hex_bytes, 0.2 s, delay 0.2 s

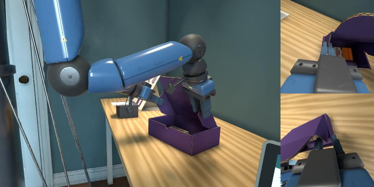R 204 157 615, 29 88 38, 45 23 -86, 36. L 84 167 808, 76 46 45, 52 -3 -85, 5. Base. Camera 309, 0 16 99, 100 0 0

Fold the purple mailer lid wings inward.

8227F284A7939C67379F37FE80D7FE8627B87ECED3800800800
